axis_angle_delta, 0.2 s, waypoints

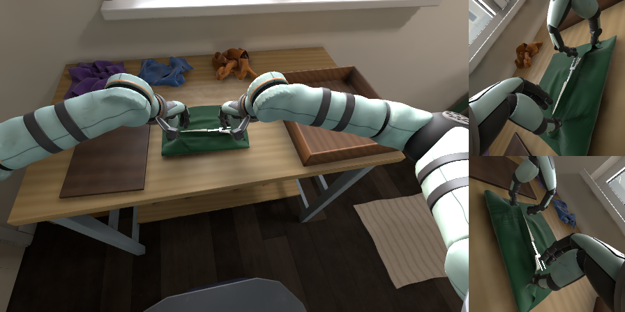R 563 -93 47, 1 0 -100, 88 47 1, 27, tips 13 20 104, 18 59 105, 4 59 105. L 582 40 46, 0 -1 -100, -85 53 0, 26, tips 13 -20 104, 18 -59 105, 3 -59 105. Base. Camera 203 -16 487, 52 -14 -84, -18 -98 5

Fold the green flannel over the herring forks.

right position: 0.1 0.0 0.0; index: 0.0 0.0 0.0; middle: 0.0 0.0 0.0
left position: 0.0 0.0 0.0; gripper: 2.6; thumb: 0.0 0.0 0.0; index: 0.0 0.0 0.0; middle: 0.0 0.0 0.0
base: 0.0 0.0 0.0
